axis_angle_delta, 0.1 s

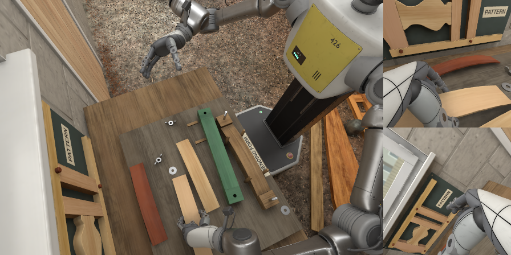R 638 -137 333, 43 90 -10, 85 -44 -28, 104, tips 9 -10 133, 25 112 135, 7 113 135, -11 113 131. L 720 295 64, -3 -54 -84, -100 5 1, 34, tips 13 -14 134, 17 -81 136, 7 -47 77, -11 -44 69. Base. Camera 719 318 835, -16 -40 -90, -92 39 -1

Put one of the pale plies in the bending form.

right position: 0.0 0.0 0.0
left position: 0.0 0.0 0.0; gripper: 1.9; thumb: 0.1 -1.6 -0.2; index: 0.1 1.4 -0.3; middle: 0.0 0.0 -0.3; ring: 0.0 0.0 -0.3
base: 0.0 0.0 0.0
